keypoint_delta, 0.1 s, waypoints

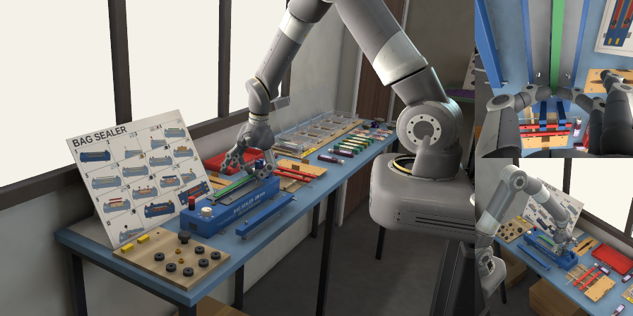R 64 525 1312, -5 100 6, -82 -8 56, 6, tips 0 -16 158, 30 95 177, 0 13 160, -30 94 176. Base. Camera 595, 1 34 94, 100 -3 0

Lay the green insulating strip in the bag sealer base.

R499510498496500507507501500t500506496i500500500m500488494r500500500 B501500500
